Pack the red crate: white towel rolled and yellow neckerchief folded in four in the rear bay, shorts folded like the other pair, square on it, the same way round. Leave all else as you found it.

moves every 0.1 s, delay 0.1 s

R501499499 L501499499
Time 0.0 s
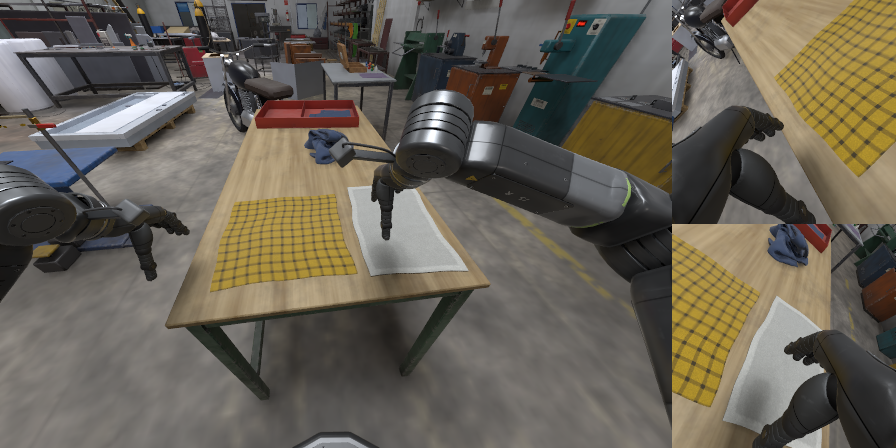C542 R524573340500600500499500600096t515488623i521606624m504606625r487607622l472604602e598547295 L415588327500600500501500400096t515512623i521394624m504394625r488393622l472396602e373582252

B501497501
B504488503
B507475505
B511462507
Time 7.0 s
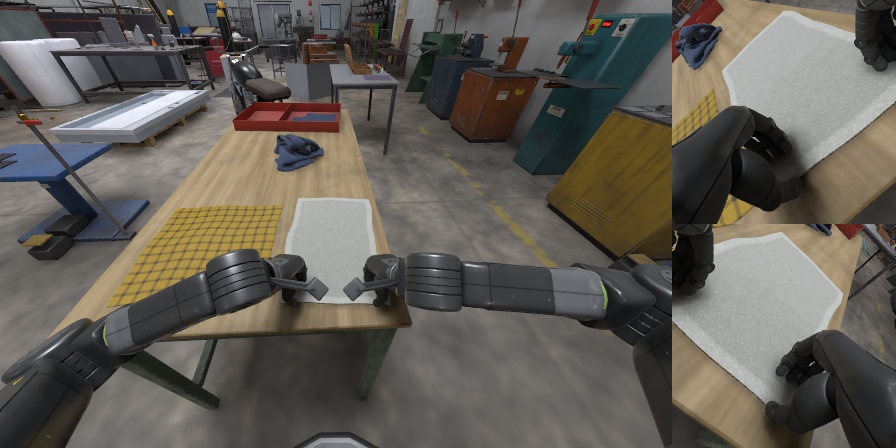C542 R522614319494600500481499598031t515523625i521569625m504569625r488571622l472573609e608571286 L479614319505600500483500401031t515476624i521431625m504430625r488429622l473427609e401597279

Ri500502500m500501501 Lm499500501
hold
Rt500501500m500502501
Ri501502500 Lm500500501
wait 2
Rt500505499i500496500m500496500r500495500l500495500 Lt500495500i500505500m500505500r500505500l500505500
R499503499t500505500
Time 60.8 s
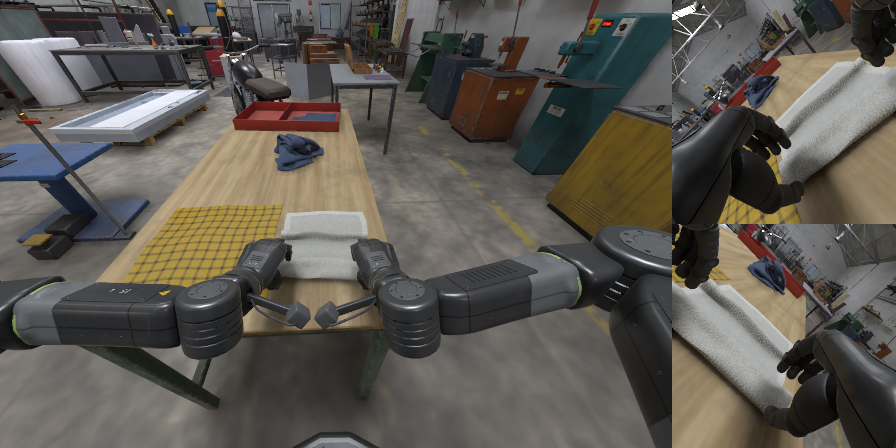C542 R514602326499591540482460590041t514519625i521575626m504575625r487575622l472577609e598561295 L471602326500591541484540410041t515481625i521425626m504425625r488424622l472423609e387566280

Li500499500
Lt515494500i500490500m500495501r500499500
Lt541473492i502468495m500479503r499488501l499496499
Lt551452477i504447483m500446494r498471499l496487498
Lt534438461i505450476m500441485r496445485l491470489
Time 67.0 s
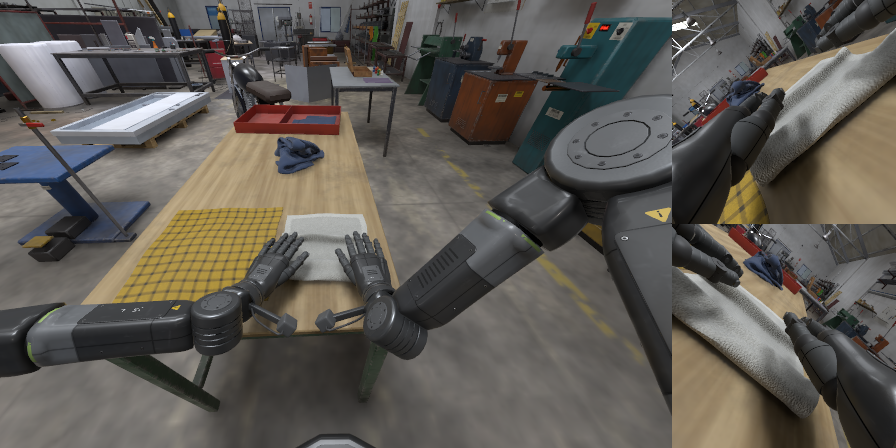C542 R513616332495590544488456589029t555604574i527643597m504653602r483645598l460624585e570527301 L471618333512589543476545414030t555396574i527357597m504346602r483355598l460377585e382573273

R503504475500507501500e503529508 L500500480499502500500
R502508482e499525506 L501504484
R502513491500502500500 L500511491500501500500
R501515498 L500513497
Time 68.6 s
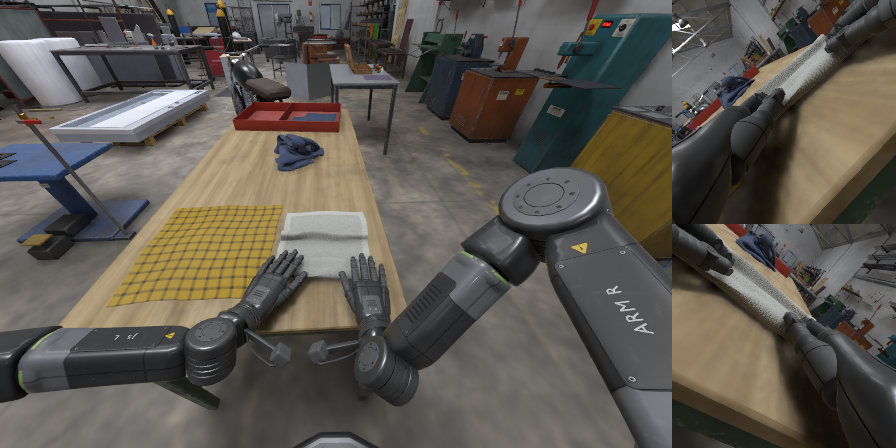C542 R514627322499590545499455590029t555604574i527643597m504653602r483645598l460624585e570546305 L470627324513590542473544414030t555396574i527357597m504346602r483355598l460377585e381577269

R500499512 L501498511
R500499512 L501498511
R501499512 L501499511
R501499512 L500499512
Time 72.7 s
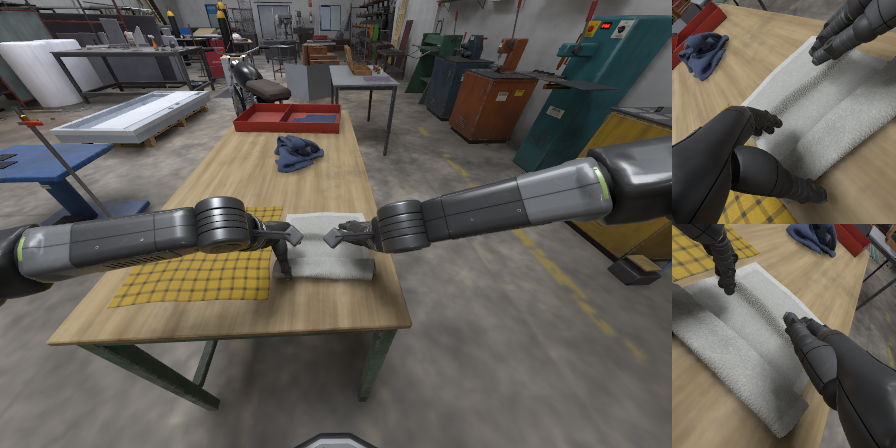C542 R512606337491600499476499597029t555604574i527644597m504653602r483645598l460624585e590523292 L471605337508600498479500402091t535496626i521391623m504389625r487385619l469390598e389553283

Lt492506498l502502501
Lt494502499l501501501
Rt508495502i500497503m500499501
Rt522473517i498487513m500490509r500496504l501500500
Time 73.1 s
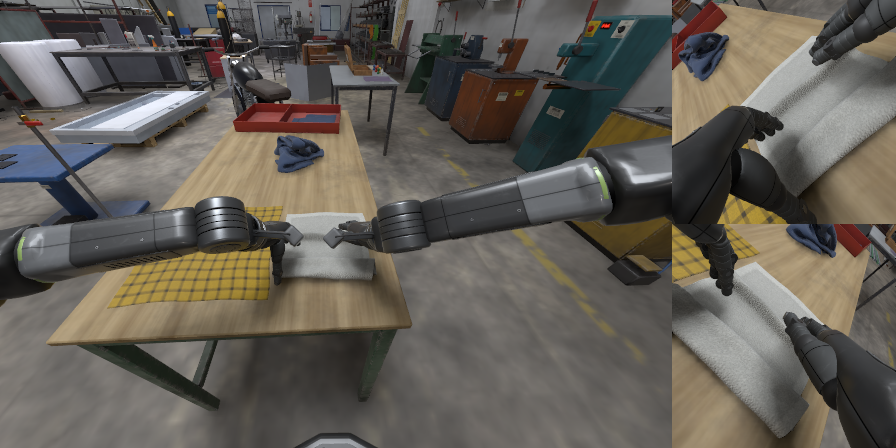C542 R512606337491600499476499597029t555604574i527644597m504653602r483645598l460624585e590523292 L471605337508600498479500402096t516512623i521394624m504393625r488393622l472395602e389553283

Rt518444535i496475520m500474518r502485513l503496505
Rt487419545i495469521m500469518r503479516l507489512
Rt442412532m500471512r504472517l509487512
Rt448440514i499487506m500480506r503483509l508487510
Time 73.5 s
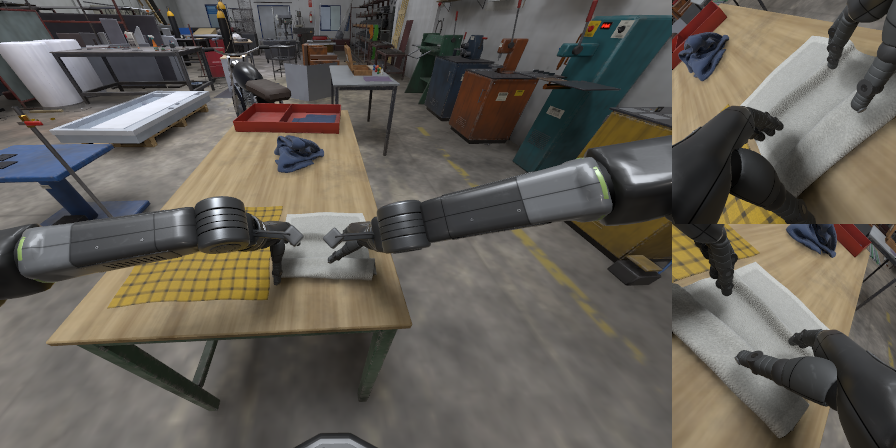C542 R512606337491600499476499597070t565534618i522614620m504623622r485626613l466615594e590523292 L471605337508600498479500402096t515512623i521394624m504393625r488393622l472395602e389553283

Rt465469499m500487502r502485506l504493505
Rt487489497i500498501l502497502
Rt493496498l501500500
hold
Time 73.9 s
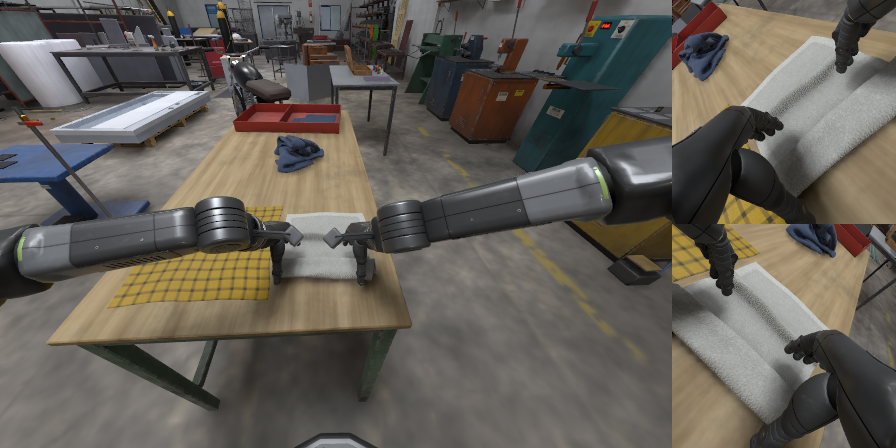C542 R512606337491600499476499597096t518489624i521606624m504607625r488608621l471603603e590523292 L471605337508600498479500402096t515512623i521394624m504393625r488393622l472395602e389553283

hold
hold
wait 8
R499506496 L501506496
R498513494 L502513494
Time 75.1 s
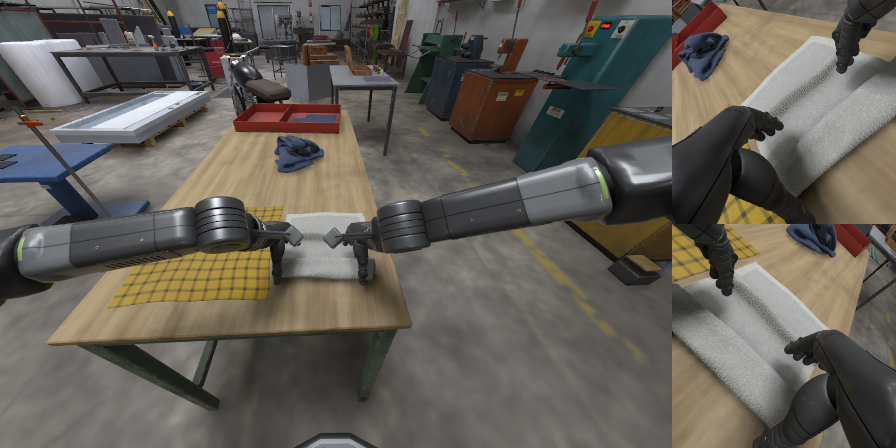C542 R512606337491600499476499597096t515488623i521606624m504606625r488607622l473602603e590523292 L471605337508600498479500402096t515512623i521394624m504393625r488393622l472395602e389553283

R497517492 L502518492
R497516493 L502516493
R499511495 L501511495
R500506497 L501506497
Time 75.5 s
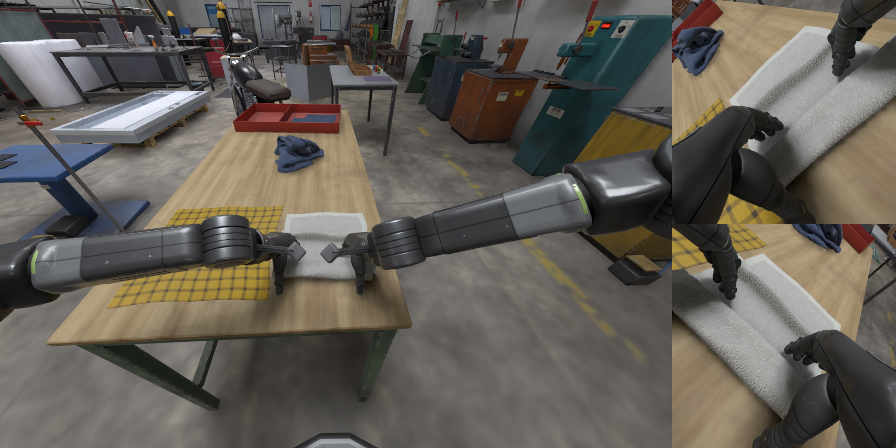C542 R510613334492600499476499597096t515488623i521606624m504606625r488607622l473602603e589527294 L472612334508600498479500402096t515512623i521394624m504393625r488393622l472395602e389557283

R501503499 L500503499
R500503499 L500502499
L500501499
hold
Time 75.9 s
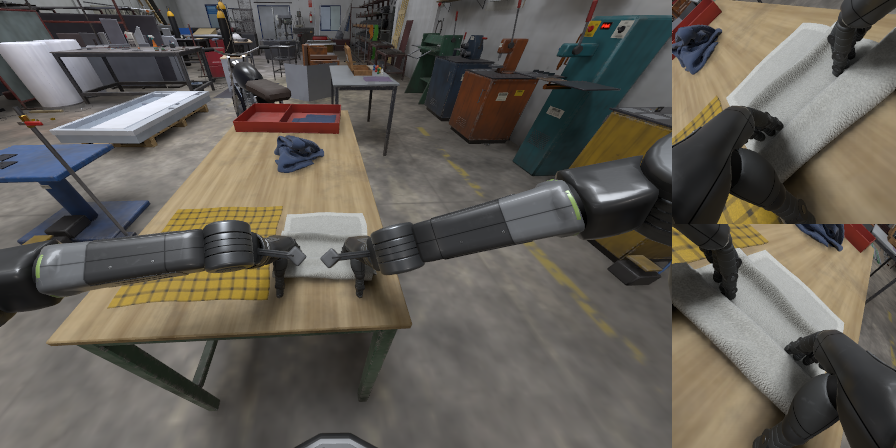C542 R510614334491600499476499597096t515488623i521606624m504606625r488607622l472603603e589529295 L472614334508600498479500402096t515512623i521394624m505393625r488393622l472395602e389558283

Rm500500501 Lm499501500
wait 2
Li500504501r500504500
Li501508502r499512502
Li501518503r499518503
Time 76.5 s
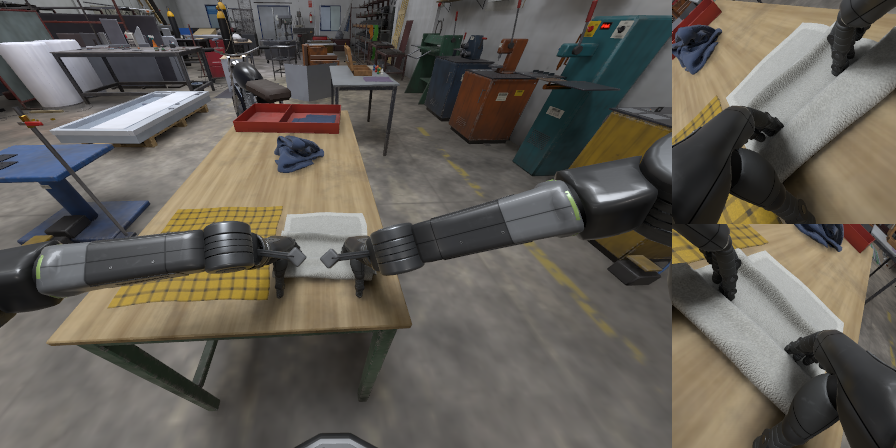C542 R510614334491600499476499597096t515488623i521606624m504606626r488607622l472603603e589529295 L472614334508600498479500402096t515512623i521397625m504393625r488396622l472395602e389558283

Li502518503r497518502
Li501518501r498518500
Li500518500r500518499
Li499517499r501516499
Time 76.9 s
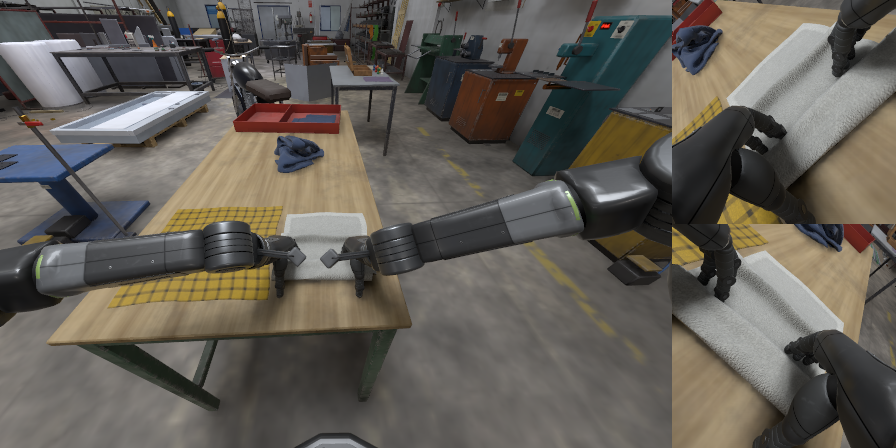C542 R510614334491600499476499597096t515488623i521606624m504606626r488607622l472603603e589529295 L472614334508600499479500402091t515512623i523417628m504395625r485418624l471395602e389558283

Li499515499r501514499
Li499514498r501513498
Li499513498r501512498
Lr501507499
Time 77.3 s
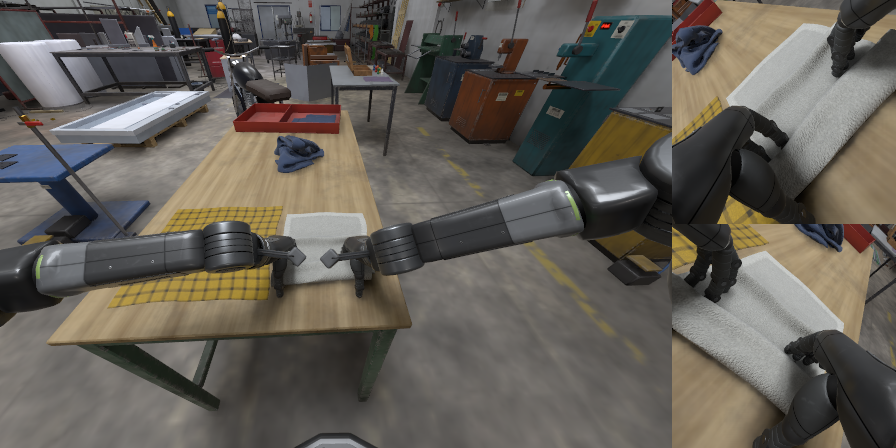C542 R510614334491600499476499597096t515488623i521606624m504607626r488607622l472603603e589529295 L472614334508600498479500402083t515512623i522435627m504395625r487436622l471395602e389558283

hold
Rm500500499
Ri500496501r500495500
Rr499487502
Ri500482504r498482503
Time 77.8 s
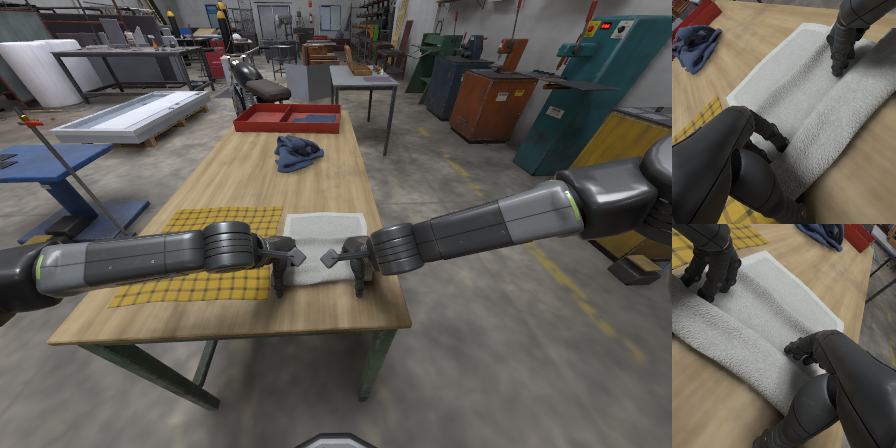C542 R510614334491600499476499597096t515488623i521605625m504607625r488605622l472603603e589529295 L472614334508600498479500402080t515512623i521441625m504394625r488441622l472395602e389558283

Ri502482503r497482502
Ri501481502r498482500
Ri500481500r500482499
Ri499482499r501484499
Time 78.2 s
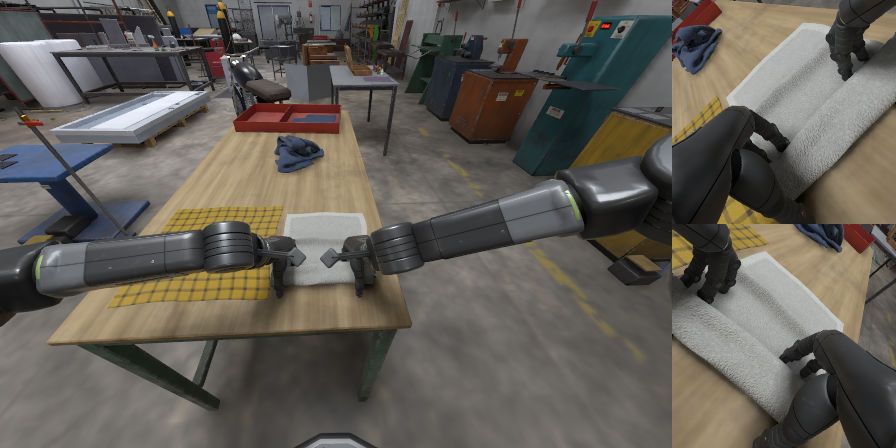C542 R510614335491600499476499597093t515488623i522586628m504606625r485585624l472603603e589529295 L472614334508600498479500402080t515512623i521441625m504394625r488441622l472395602e389558283

Ri499482498r501486499
Ri499484498r501487499
Ri499488498r501489498
hold
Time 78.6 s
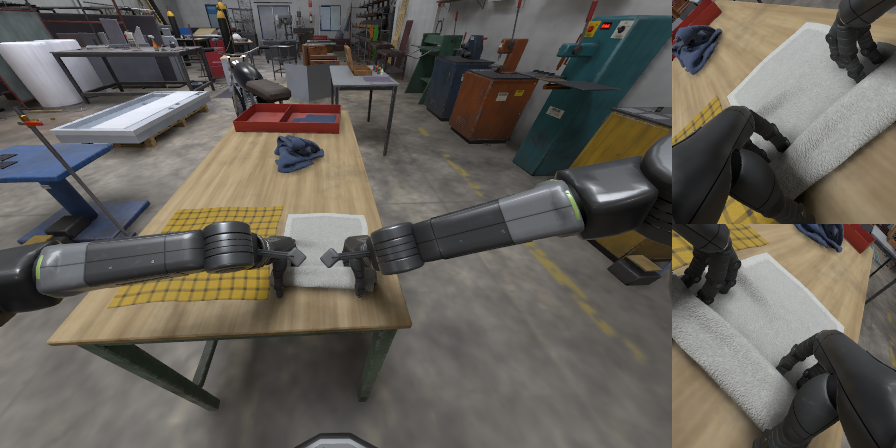C542 R510614334491600499476499597085t515488622i522568627m504606625r487568623l472603603e589529295 L472614334508600498479500402080t515512623i521441625m504394625r488441622l472395602e389558283

hold
Rr500499500
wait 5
R501495500 L500495501
R501489501 L500489502
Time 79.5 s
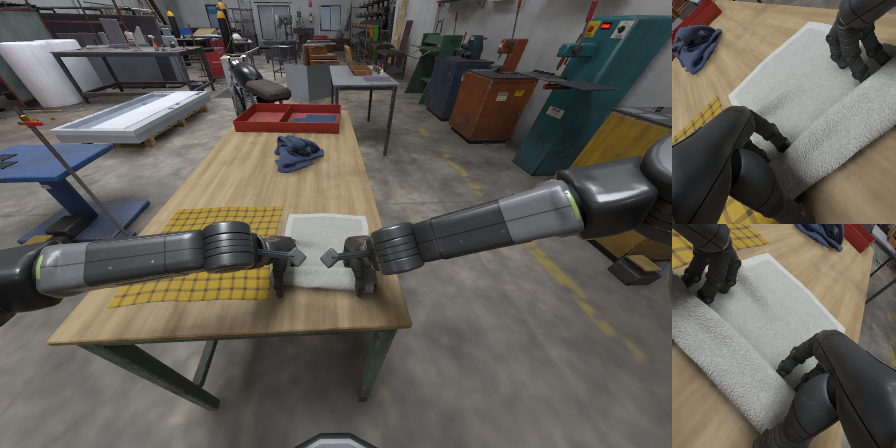C542 R510614334491600499476499597081t515488622i521562626m504606625r488559622l472603603e589529295 L472614334508600498479500402080t515512623i521441625m504394625r488441622l472395602e389558283

R501484502 L501484502
R500482502i500499500e500485494 L501482501
R500481501 L501482500e501489502
R500483500 L500483500
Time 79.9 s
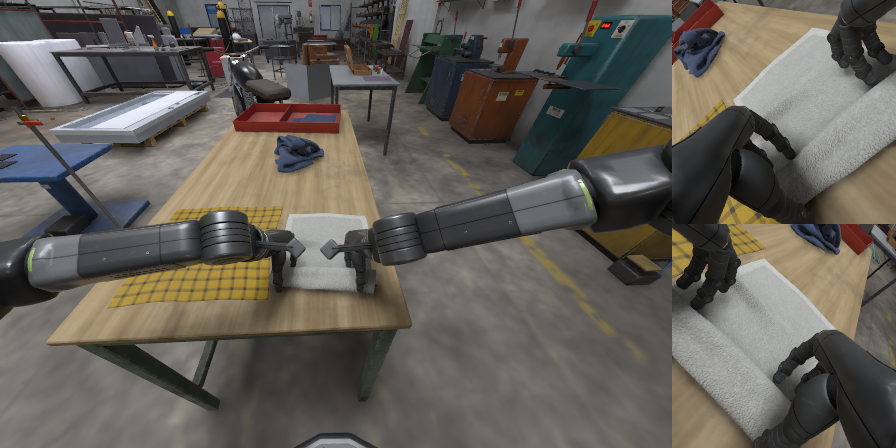C542 R510610335491600499476499597080t515488622i521559626m504606625r488559622l472603603e589525294 L472610335508600498479500402080t515512623i521441625m504394625r488441622l472395602e389556283

R500487500 L501487500
hold
hold
L500500500
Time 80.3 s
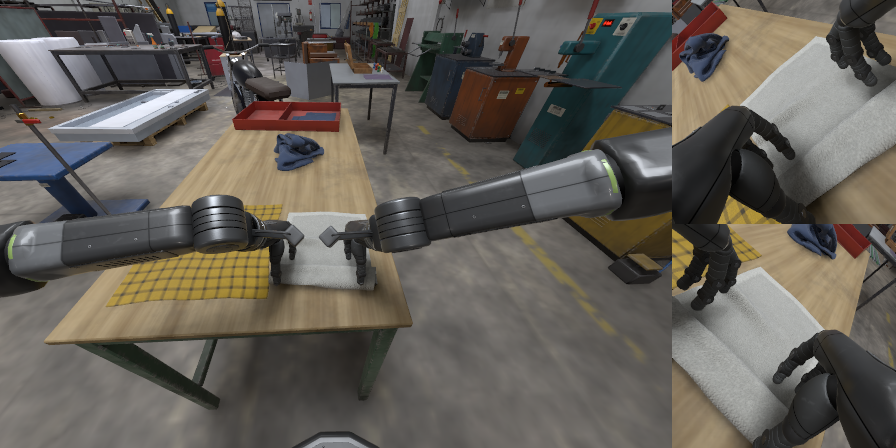C542 R510603335491600499476499597080t515488622i521558626m504606625r488559622l472603603e589521291 L472603334508600498479500402080t515512623i521441625m504394625r488441622l472395602e389552282

hold
R501500497501500500500t500513502i500518500m500493501r500518500l500495503 L500499498501500500500t500489501i500482500m500506500r500482500l501504502
R501499495502500500500t500518502m500487501l500491505 L500499496503500500500t500484501m500512500l501508504
R501499494504500500500t500517501m500487500l500490505 L500499495504500500500t500484501m500512500l500508504
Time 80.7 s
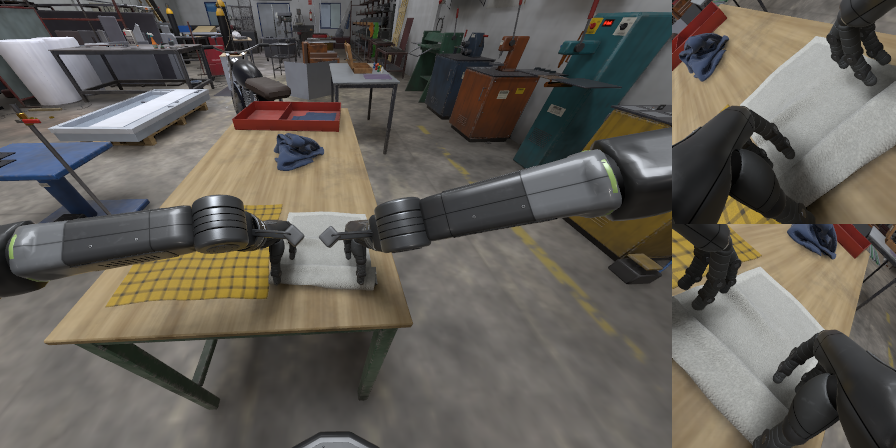C542 R510604335491600499476499597078t515491623i521563626m504605625r487564622l472602604e589521291 L472604334508600498479500402078t515509623i521437626m504396625r488436622l472397603e389552282

R500499494504500500500t500512500m500488500l501490503 L501499495504500501500t500487500m500512500
R500500494504500500500t500512500m500488500l501490502 L501499495505501501500t500487500m500512500l500506503
R500499493504500500500t500505500m500488500l500488500 L501499495505500500500t500489500m500512500l501510503
R500499493505500499500t500504500m500489500 L500499495504500500500t500496500m500511500l501514502
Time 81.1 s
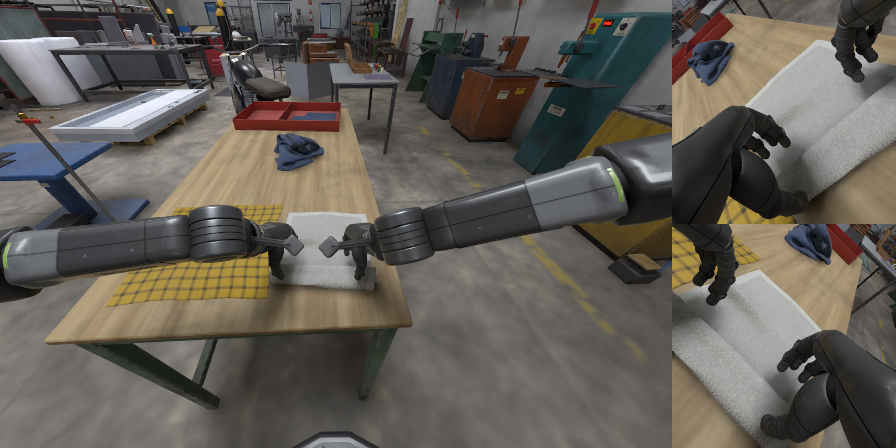C542 R510604333492600504476494597059t515509624i521576626m504589625r488577622l473588610e590521291 L472604333507600503479505402060t515492624i521424625m504410625r488423622l472404607e388553282

R500499493505500499500t500504500m500495500 L500499495504500500500t500497500m500505500l500512501
R500499494504500500500t500501500i500499500m499500500 L500499495504500500500t500501500i500501500m500499500l500504500
R500499494504500500500t500507499i500496499m500499499 L500499495505500500500t500493500i500504500m501500500l500502500
R501499494504500500500t500502500i500500499m500498500 L501499495505500500500t500499500i499500500m500503500
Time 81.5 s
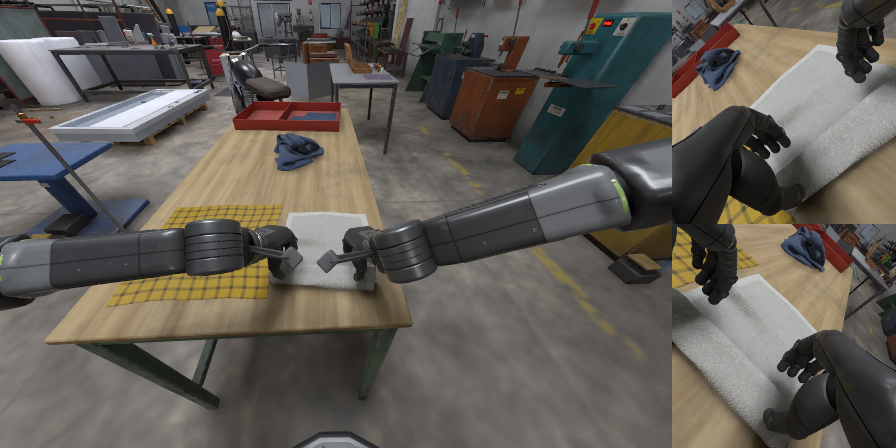C542 R510604331492599511476488596046t515516624i521576626m504578625r488577622l472578609e590522292 L472604332507599510478512403047t515484624i521424625m504421625r488423622l472420610e387554280

R500500493504500500500t500505500i500498500 L501499495505500501500t500495500i500502500m500503500
R500499493504500500500t500499500i500502500 L501499495504500501500t500502500i500498500
R500499493504500500500 L500499496504500500500
R500499494505500500500i500502500 L500499495504500500500
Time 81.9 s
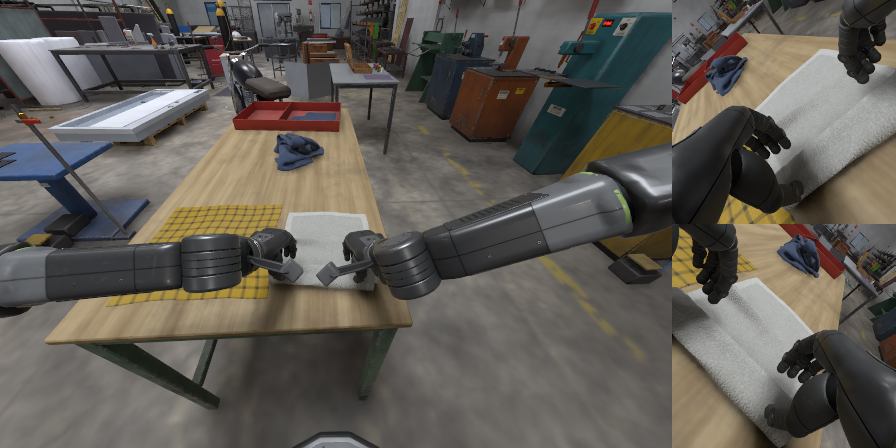C542 R510604329492598516476483596040t515520624i521574625m504576625r488577622l472578609e590523292 L472604330506598517478518404041t515480624i521426625m504423625r488423622l473421609e386555280

R500499494505500500500 L500499495505500500500
R500499495 L501500496
L501500498502500500500
hold
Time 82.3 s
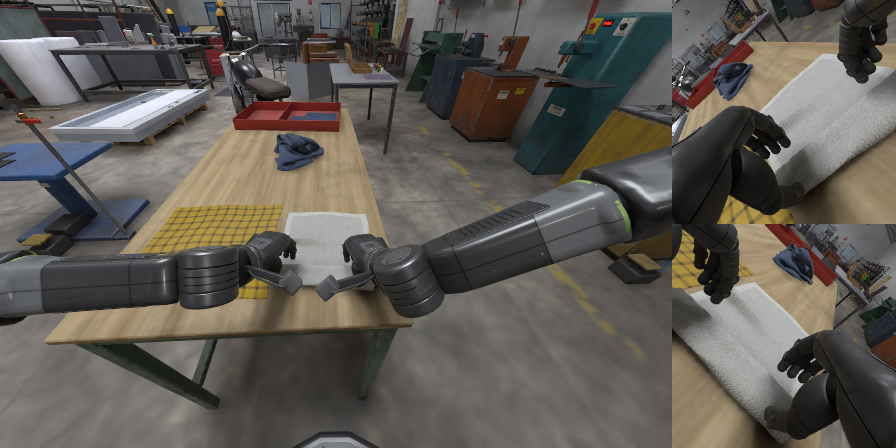C542 R510603327492597522477477594043t515518624i521576625m504576625r488577622l472578609e589524293 L472604329507597522478523405044t515483624i521424625m504423625r488423622l473421609e385556279

R501499499 L500499499
hold
R501499499501500500500
hold
R500502497t500501500r500497500l500498500 L500501499t500499500i500501500r500503500l500503500
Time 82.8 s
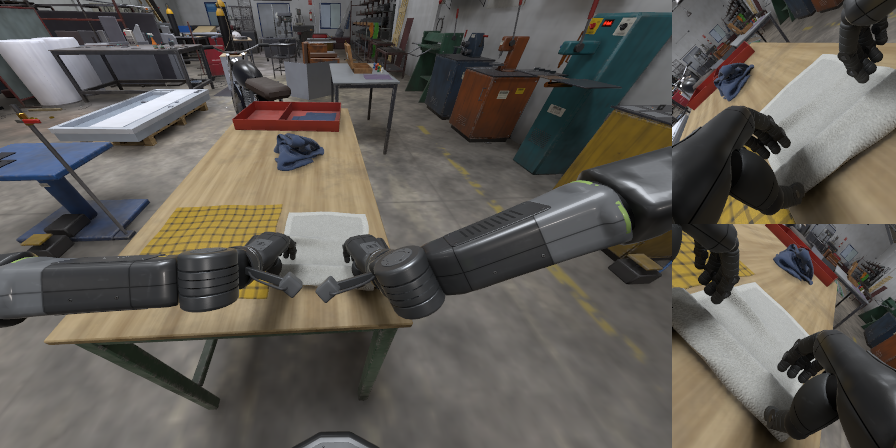C542 R510604327492597522477477594043t515518624i521576625m504576625r488577622l472578609e589524293 L472604329507597523478524405044t515483624i521424625m504423625r488423622l473421609e385557279

R500506495t501508500i500496500m500498500 L500505498t500492499i500504500m500502500
R501509493t500501500i500498500r500498500 L501508496t500498500i500502500l500501500
R501509493t500505500i500497500m500498500e495503503 L501510495t500494500i500503500m500502500l500501500
R501510493t500498500i500500501e495504504 L501510496t500502500i500499500e501503500
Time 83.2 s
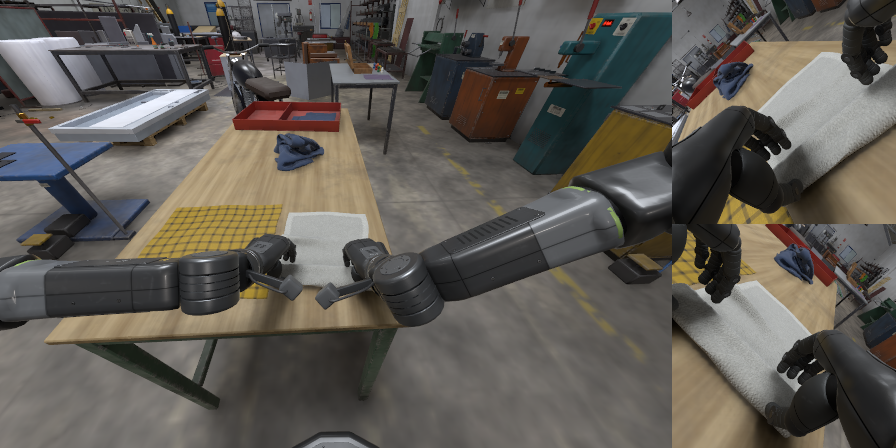C542 R510606325492597523476476594037t515522624i521574625m504575625r488574622l472577609e589526294 L472606328507597523478524405038t515478624i521427625m504425625r488426622l473424609e385558279

R500510496e497508505 L500510498t500502500i500499500m500501500
R500509498 L501508499i500499500
R501513499i500500499 L500513498
R501509500 L500508500
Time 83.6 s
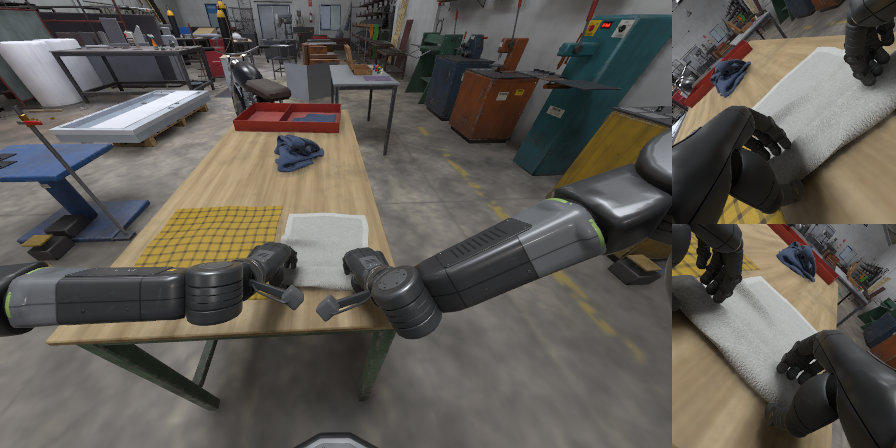C542 R510611324492597523477476594038t515521624i521574626m504574625r488574622l472577609e587529296 L472611328507597523478524405039t515480624i521426625m504426625r488426622l472424609e386560279

L500503500
hold
hold
Rt500501500i500498500m500497500r500497500l500496500 Lt500498500i500503500m500502500r500503500l500502500
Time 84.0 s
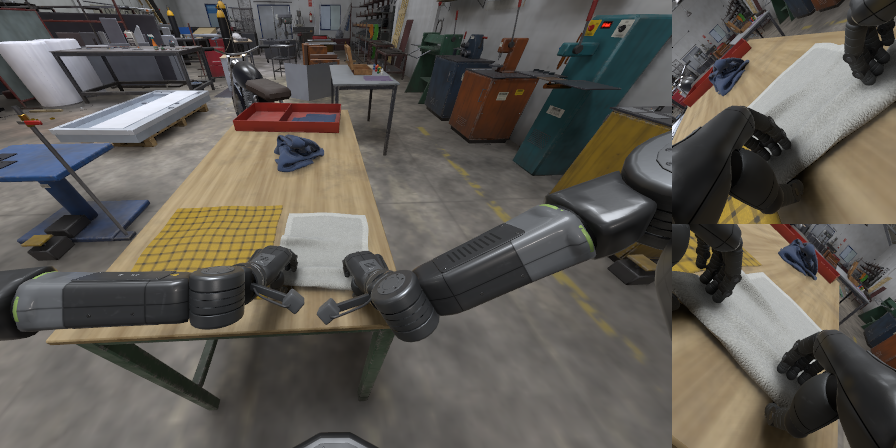C542 R510613325492597523476476594038t515521624i521574625m504574625r488574622l472577609e587531297 L472613328507597523478524405039t515480624i521426625m504426625r488426622l472424609e386561279

Rt500503500i500496500m500495500r500495500l500494500 Lt500496500i500505500m500505500r500505500l500504500
Rm500495500r500495500l500494500 Li500505500r500505500l500504500
Ri500496500m500495500r500495500l500495500 Lt500496500i500505500m500504500r500506500l500505500
Rt500503500i500496500m500495500r500495500l500495500 Li500505500m500504500r500505500l500505500
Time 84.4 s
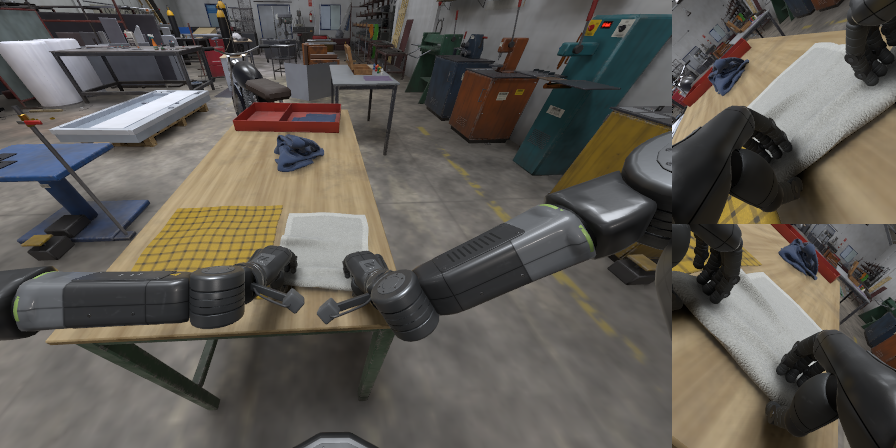C542 R510613325492597522476476594032t515523624i521571625m504570625r488570622l472571609e587531297 L472613328507597523478524405032t515477624i521430625m504431625r488430622l472428609e386561279

Rt500503501m500495500r500495500l500495500 Lt500497500i500506500m500504500r500506500l500505500
Ri500496501m500495500r500495500l500495500 Lt500497500i500506500m500504500r500505500l500506500
Rt500504500i500496500m500494499r500495500l500495500 Lt500496500i500506499m500505500r500505500l500506500
Rt500505500i500494500m500494500r500495500l501495500 Lt500496500i500507499r500506500l500506500
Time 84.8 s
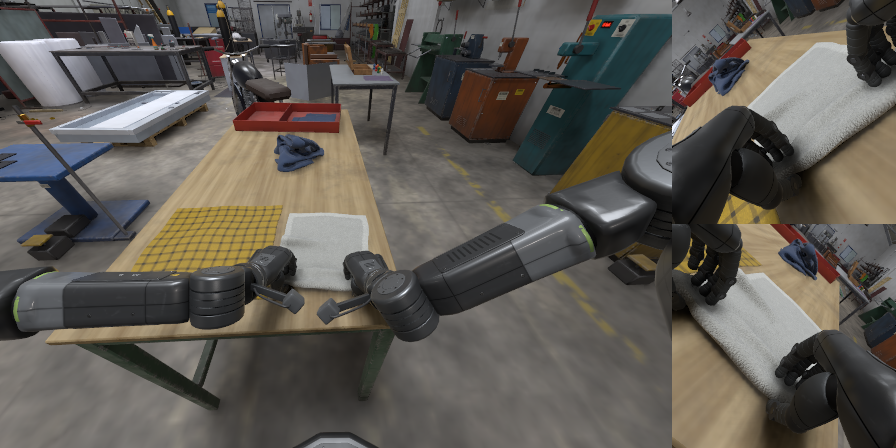C542 R510613325492597523476476594026t515525625i521567626m504565626r488564622l472565609e587531297 L472613328507597523478524405023t515473624i521436626m504435625r488437622l472434609e386562279

Rt500506500i500493500m500494500r500495500l501495500 Lt500496500m500505500r500506500l500506500
Rt499505500m500494500r500494500l500496500 Lt500496500i500505500m500505500r500506500l500506500
Rt499506500i500493500m500493499r500494500l500496500 Lt500496500i500505500m500505500r500506500l501506500
R501501498t499506500i500492499m500493499r500494500l500496500 Lt499496500i500506500m500505500r500506499l501506500
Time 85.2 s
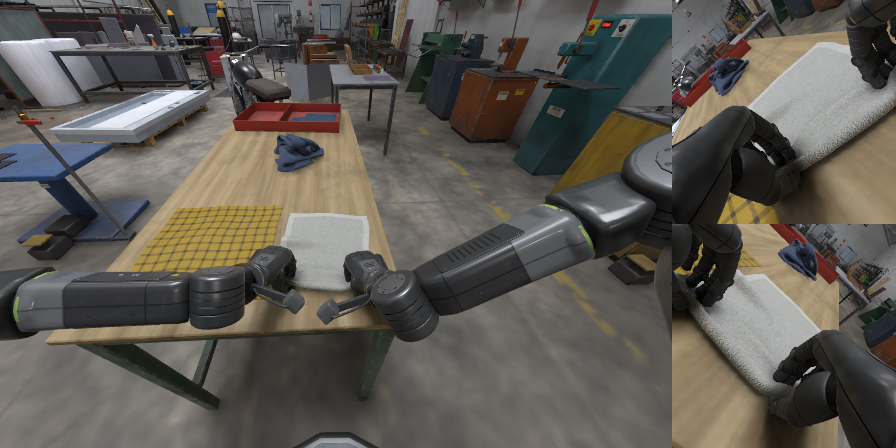C542 R510613325492597523476476594013t515532625i521561626m504559626r487557622l472558609e587531297 L472613328507597523478524405013t516469624i521442626m504440626r487445622l472443610e386562279

Rt500506500i500491499m500493499r500494499l500496500 Lt499495500i500507499m500506499r500507499l500506500
Rt500506500i500492499m500493499r500493499l500496500 Lt499495500i500508499m500506499r500506499l500505500
Rt500507499i500492498m500498498l500495500 L500501499t499494499i499508498m500506499
Rt500506499i499495498m500496498l500496500 Li499504499m500506500
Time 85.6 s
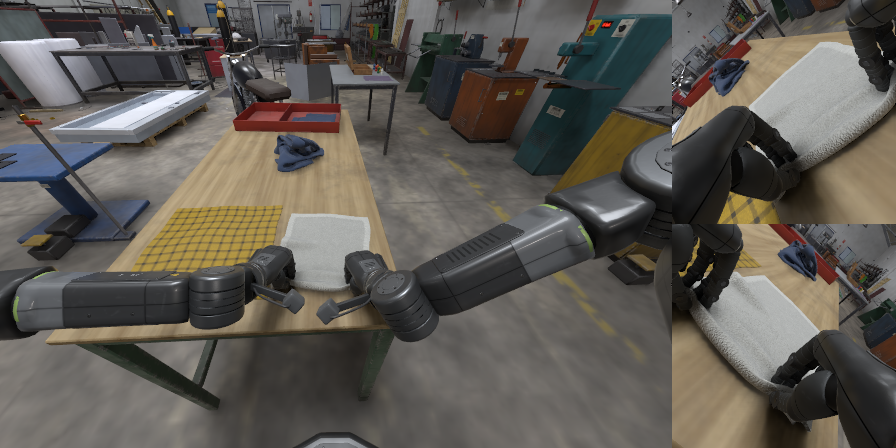C542 R510613325492597523476475594005t515535626i522555627m504555627r487550622l472553609e587531297 L472613328507597523478524405006t516467625i522446627m504445626r487452622l472450610e386561279

Rt502520492i498487495m500492496 Lt499497499m500506499
Rt504535483i497479491m500487495 Lt500495499i499505499m500502499
Rt506544474i497472487m501485493 Lt501479493i499513495m501506496
Lt504464484i498522490m501510494
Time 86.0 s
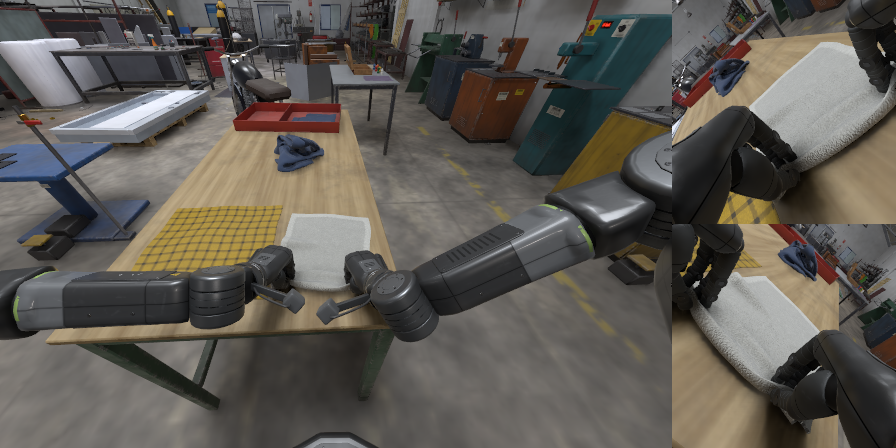C542 R510613325492597523476476594000t516539625i522553626m503554626r487549622l472549609e587531297 L472613328507597524478524406005t516466625i521447626m504447626r487453621l472451610e386561280

Lt506455475i497526487m501514493
hold
Ri496473486m500485492 Li497528486
Lt505457475
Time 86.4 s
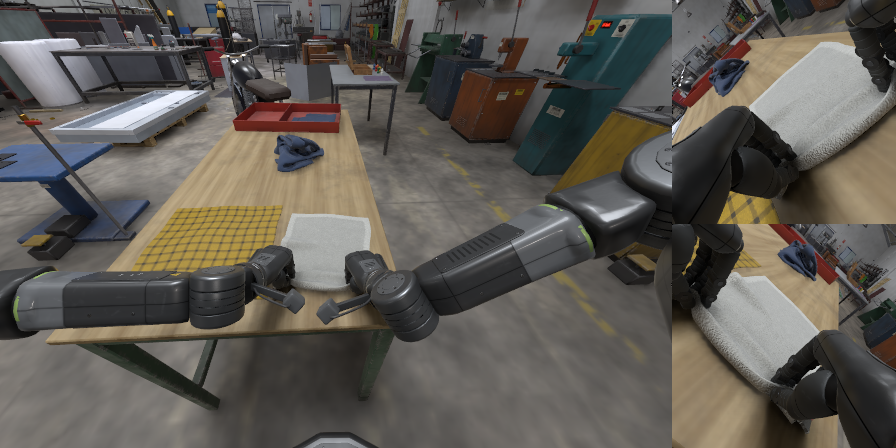C542 R510613325492597523476476594000t516539625i522553626m505554626r487548622l472549609e587531297 L472613328507597523478524405000t516463625i521446627m501449625r487453621l472451610e386561280

hold
hold
hold
R501501498 L499501500
hold
L499500500
R501501499
hold
R501500498 L499500499
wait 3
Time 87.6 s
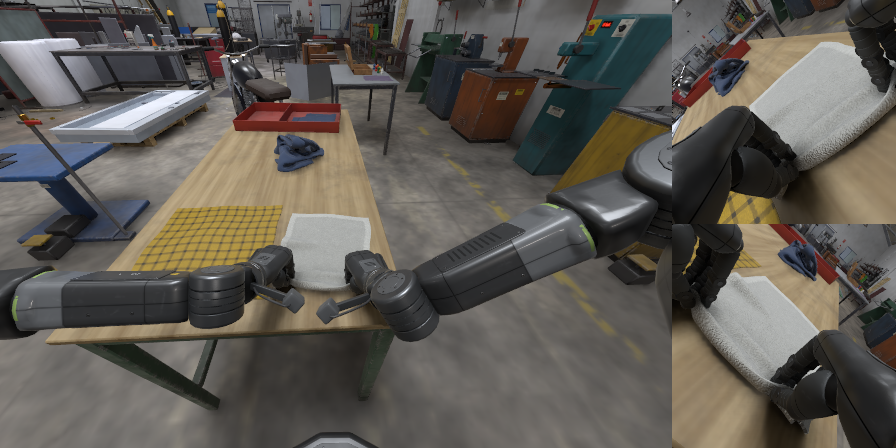C542 R510612325492597523476476594000t516539625i522553626m505554626r487548622l472549609e587530297 L472612328507597523478524405000t516463625i521446627m501449625r487453621l472451610e386561279

R502498500493500499500 L500497499494500501500
R502495501487500499500 L500494498487500501500
R502492503484501500500 L500492498484500500500
R502492502484501500500r500499500 L500492497484500500500
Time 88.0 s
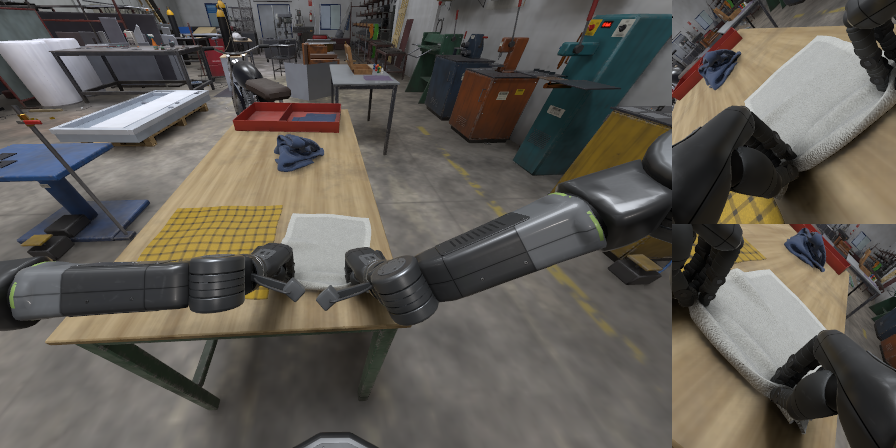C542 R511611324493599512476487596000t516539625i522553626m505554626r487548622l472549609e588528295 L472611327506599512478513403000t516462625i521446627m501450625r487453621l472451610e386559280

R502491502484500500500t505543475 L501491497484500500500
R502491502484500500500 L501491498484500500500
R501491504484500500500 L500492500484500500500
R501493505484500500500e495492498 L500493503484500500500e507489507
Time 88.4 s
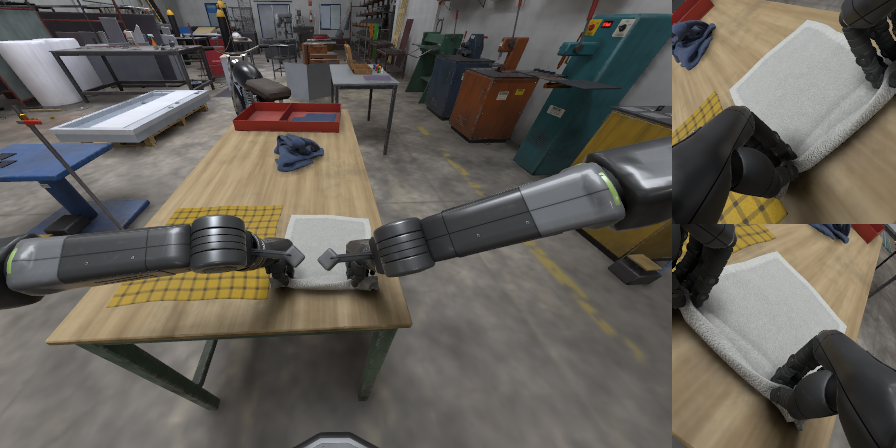C542 R511608325493599490477508597000t516539625i522553626m505554626r487547622l472549609e589522292 L472608326507599490478492403000t516462625i521446627m502450625r487453621l472451610e388554282

R501494506483500500500 L501494504484500500500
R501494506483500500500 L501493505484500500500
R501494505483500500500 L501494504483500500500m503511494
R501495505484500500500 L501494504483500500500
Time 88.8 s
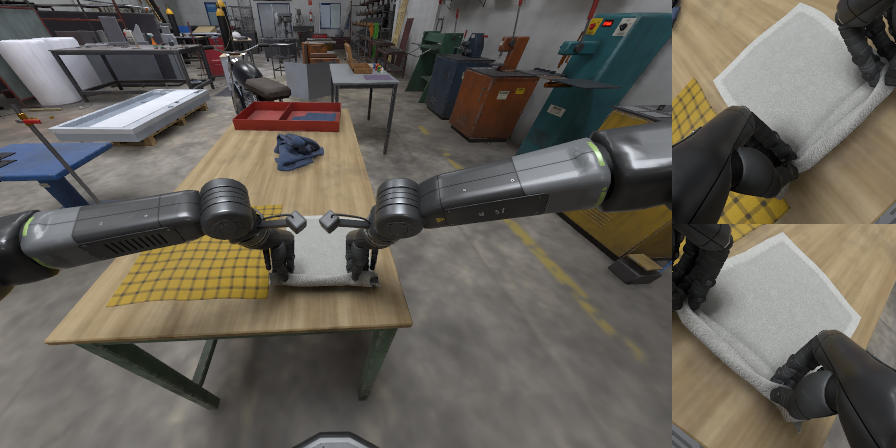C542 R511606327493594467477530592000t516540624i522553626m504554626r487547622l472549609e588520292 L473606326507594468478470407000t516462625i521447627m502450625r487453621l472451610e391551284

R501497506484500500500 L501497506484500500500
R500499508484500500500 L500500508485500500500
R500502509485500499500 L500502509485500500500
R500503509486500499500 L500502509486500500500
